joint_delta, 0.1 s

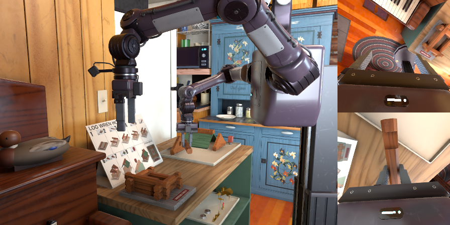R joints 94 76 -113 107 -71 -6 20, 401 -383 113, 0 -1 -100, -98 -18 0, 26. L joints 136 34 -140 81 -77 39 125, 553 306 362, 0 0 -100, 0 -100 0, 110. Torso joints 844. Base. Camera 367 1043 499, 9 -99 -14, -100 -9 -1

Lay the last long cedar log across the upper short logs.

R494419518509489505499474 L501500500500500500500500 B500500500
